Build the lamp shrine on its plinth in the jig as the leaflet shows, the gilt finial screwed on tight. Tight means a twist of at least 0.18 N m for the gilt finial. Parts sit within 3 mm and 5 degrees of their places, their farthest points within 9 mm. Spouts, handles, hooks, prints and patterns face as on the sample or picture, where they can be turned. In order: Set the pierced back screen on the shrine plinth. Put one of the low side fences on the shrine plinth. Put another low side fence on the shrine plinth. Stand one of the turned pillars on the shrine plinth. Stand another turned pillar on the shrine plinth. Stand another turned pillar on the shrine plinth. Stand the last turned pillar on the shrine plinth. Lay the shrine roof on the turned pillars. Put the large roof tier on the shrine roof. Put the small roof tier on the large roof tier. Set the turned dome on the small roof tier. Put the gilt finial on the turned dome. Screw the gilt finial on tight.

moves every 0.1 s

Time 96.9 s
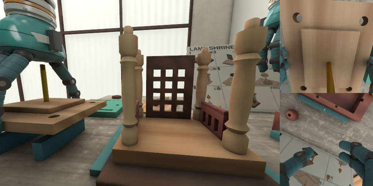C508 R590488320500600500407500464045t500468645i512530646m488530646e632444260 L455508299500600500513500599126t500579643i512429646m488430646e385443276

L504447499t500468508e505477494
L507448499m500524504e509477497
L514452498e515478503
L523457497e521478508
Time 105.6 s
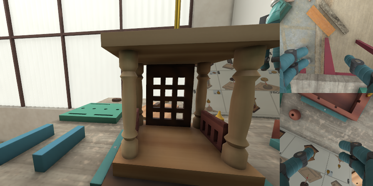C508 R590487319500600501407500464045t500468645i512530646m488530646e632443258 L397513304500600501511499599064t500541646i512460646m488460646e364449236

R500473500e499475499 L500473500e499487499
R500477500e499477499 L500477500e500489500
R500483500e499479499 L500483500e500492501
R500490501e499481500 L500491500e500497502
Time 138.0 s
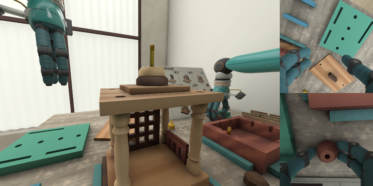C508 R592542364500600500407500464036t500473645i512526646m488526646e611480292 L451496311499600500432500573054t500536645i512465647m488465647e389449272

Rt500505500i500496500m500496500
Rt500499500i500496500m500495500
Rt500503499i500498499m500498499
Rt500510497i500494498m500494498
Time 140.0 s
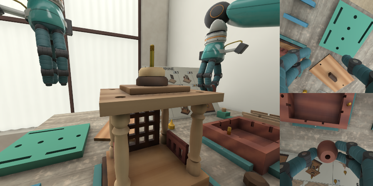C508 R562503342500600500414500449030t500476645i512523646m488524646e614464290 L451496311499600500432500573054t500536645i512465647m488465647e389449272

R463476472500494500500e493479504
R463479471499493501500e490482506
R463476472499493501500e486478507
R463479471499494500500e485481508
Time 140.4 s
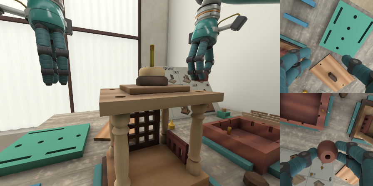C508 R545493329500600500420500440030t500477645i512523646m488524646e609455292 L451496311499600500432500573054t500536645i512465647m488465647e389449272

R463479472499494500500e483479508
R462479472499493501500e479479509
R462478471500493501500e478478508
R463479471500494500500e475477508
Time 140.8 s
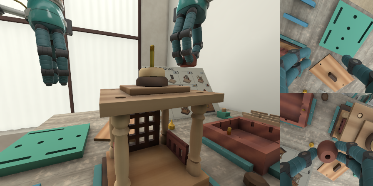C508 R531484318499600500426500433030t500477645i512523646m488524646e600446296 L451496311499600500432500573054t500536645i512465647m488465647e389449272

R462480471499494500500e471481510
R461479471499493501500e468485511
R463482472500493501500e467486510
R466486474500494500500e468486506 Le499499499
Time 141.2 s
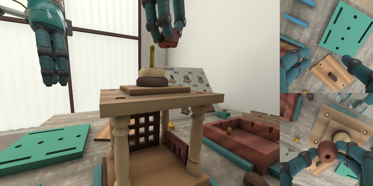C508 R512475303499600500433500425030t500477645i512523646m488524646e586438300 L451496311499600500432500573054t500536645i512465647m488465647e389449272

R473493480500495500500
R483502487
R492503494500499501500
R498504498
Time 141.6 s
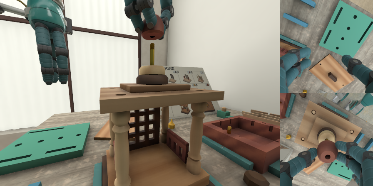C508 R505474299499600500436500423030t500477645i512523646m488524646e578435302 L451495311499600500432500573054t500536645i512465647m488465647e389448272

hold
hold
hold
R500503501498499500500
R501507502
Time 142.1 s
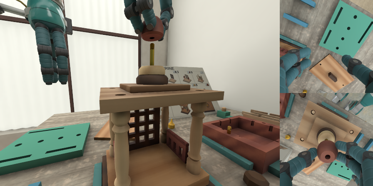C508 R505475299499600499437499423030t500477645i512523646m488524646e578436302 L451496311499600500432500573054t500536645i512465647m488465647e389448272

R501509501499500500500
R500508500
hold
hold
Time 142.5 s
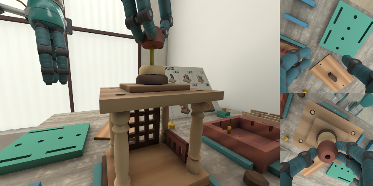C508 R505478299499600498437498423030t500477645i512523646m488524646e579438303 L451496311499600500432500573054t500536645i512465647m488465647e389448272

R500500500t500515495i500488496m500487496
hold
R500501500
R500508500
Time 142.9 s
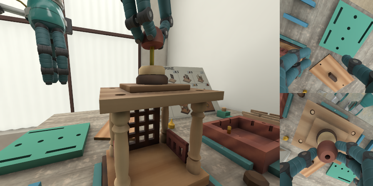C508 R505479299499600498437498423030t500476645i512523646m488523646e579438303 L451496311499600500432500573054t500536645i512465647m488465647e389448272

R500514500t500510498i500492498m500491498
R500516500
R500514500
R500511500t500511497m500491497
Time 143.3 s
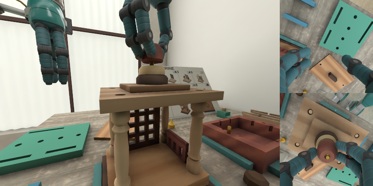C508 R505485299499600498437498423031t500476646i512523646m488523646e580441304 L451496311499600500432500573054t500536645i512465647m488465647e389448272

R500508501
hold
R500501500
R500501500i500491497
hold
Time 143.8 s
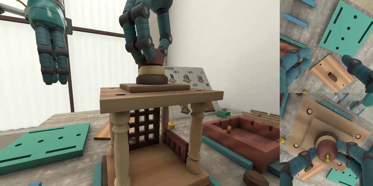C508 R505487299499600498437498423030t500476645i512523646m488523646e580442304 L451496311499600500432500573054t500536645i512465647m488465647e389448272

Rt500509497i500493498m500493498
Rt500503499i500498499m500498499
R500500500t500499500i500501500m500501500
R500500500499499500500t500498500i500502500m500502500
Rt500497500i500503500m500503500
R500499500t500496500i500504500m500504500
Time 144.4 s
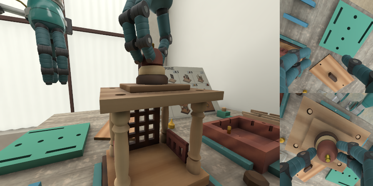C508 R505487299499600497437497422035t500474645i512525646m488525646e580442305 L451496311499600500432500573054t500536645i512465647m488465647e389448272

R500496500t500494500i500505500m500505500
R500485501
R501473503501499500500i500503500e499485495
R505463510500498500500e501480493
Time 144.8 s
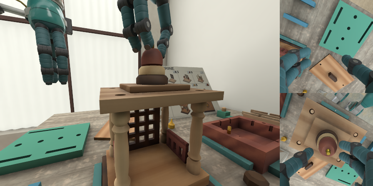C508 R506481299499600498438498422046t500468646i512530646m488530646e579439303 L451496311499600500432500573054t500536645i512465647m488465647e389448272

R510461519500497500500e505475488 Le500497499
R516478532500495500500e510482489
R520498541500493500500e514495493 Le499505501
R521516543501492500500e514508499
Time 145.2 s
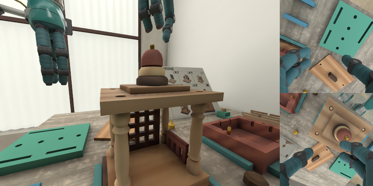C508 R511470310499600497443497418046t500468646i512531646m488531646e583433299 L451496311499600500432500573054t500536645i512465647m488465647e389448272

R520530539501492500500e513519504
R517537534501493500500e513521504
R516541531501493500500
R515542529501493500500
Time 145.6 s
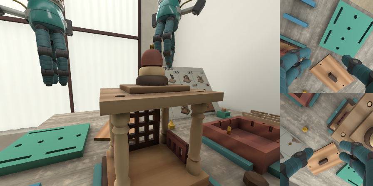C508 R520486328500600498454498411046t500468646i512531646m488531646e589442301 L451496311499600500432500573054t500536645i512465647m488465647e389449272

R514543527501492500500
R514545525501492500500
R514545524501493500500
R514546523501493500500
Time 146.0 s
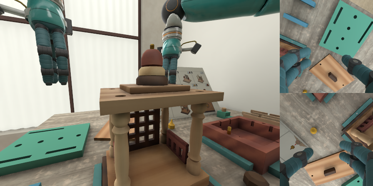C508 R527506340500600498464498407046t500468646i512531646m488531646e592453303 L451496311499600500432500573054t500536645i512465647m488465647e389449272

R513547522501493500500
R511545519501494500500
R508541514501495500500
R505532508
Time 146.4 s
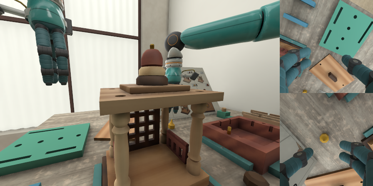C508 R532526348500600499473499404046t500468646i512531646m488531646e592463304 L451496311499600500432500573054t500536645i512465647m488465647e389449272

R502522504500499500500
R500511501
hold
hold
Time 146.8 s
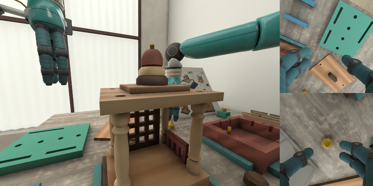C508 R532532349500600499474499403046t500468646i512531646m488531646e592466304 L451496311499600500432500573054t500536645i512465647m488465647e389449272

hold
hold
R500512500501500500500t500505500i500496500m500496500
R500523500
R501525500t500505500i500496500m500496500
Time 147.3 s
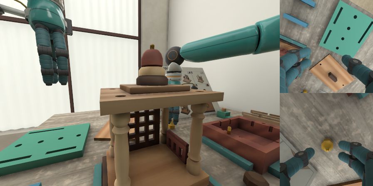C508 R532537349500600500474500403041t500471646i512529646m488528646e592469304 L451496311499600500432500573054t500536645i512465647m488465647e389449272

R501519501t500504500i500496500m500496500e499506500
R500510500t500503499i500499500m500499500
Rt500508498i500495499m500495499
R500501499t500502500i500499500m500499500
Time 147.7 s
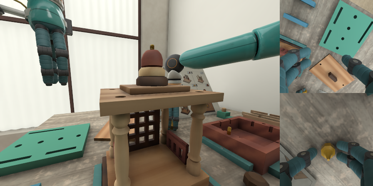C508 R532542349500600500474500403032t500476645i512525646m488525646e592471304 L451496311499600500432500573054t500536645i512465647m488465647e389449272

Rt500506499i500495499m500495499
R500500500t500501501i500498501m500498501
Rt500509501i500490501m500490501
Rt500503501i500490501m500490501
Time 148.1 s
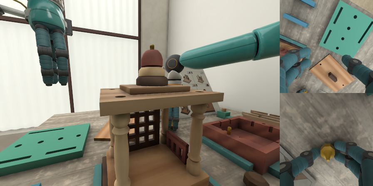C508 R532542349500600500474500403022t500481645i512521647m488520647e592471304 L451496311499600500432500573054t500536645i512465647m488465647e389449272

Rt500504500i500495500m500495500
Rt500505498m500497498
Rt500514494i500493496m500492496
Rt500521491i500486494m500486494
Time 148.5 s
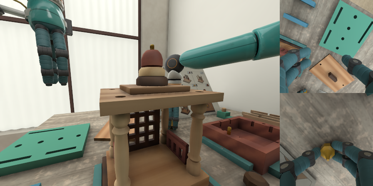C508 R532542349500600500474500403018t500483646i512517647m488517647e592471304 L451496311499600500432500573054t500536645i512465647m488465647e389449272

Rt500521490i500484493m500483493
hold
R500498500
R500493500i500484494
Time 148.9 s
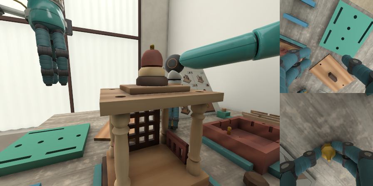C508 R532542349500600500474500403015t500485645i512517646m488517646e592471304 L451496311499600500432500573054t500536645i512465647m488465647e389449272

R500483500
R500473499
R499462498500499500500
R497454495500497500500
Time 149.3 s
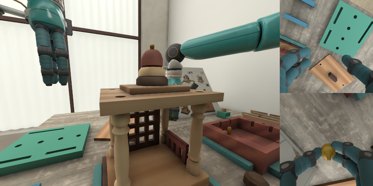C508 R532531348500600500475500403015t500485645i512517646m488517646e593466304 L451496311499600500432500573054t500536645i512465647m488465647e389449272

R494451490500494500500e500475498
R492452486499492500500e500475497
R490454481499489499500e497477498
R487457477499486499500
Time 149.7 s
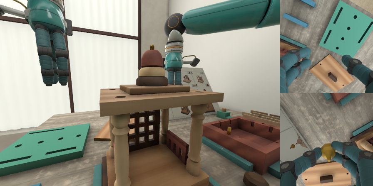C508 R529512344500600500484500401015t500485645i512517646m488517646e592455303 L451496311499600500432500573054t500536645i512465647m488465647e389449272

R485460474499485500500
R484464471499484500500
R484468470499483500500
R484472470499482500500
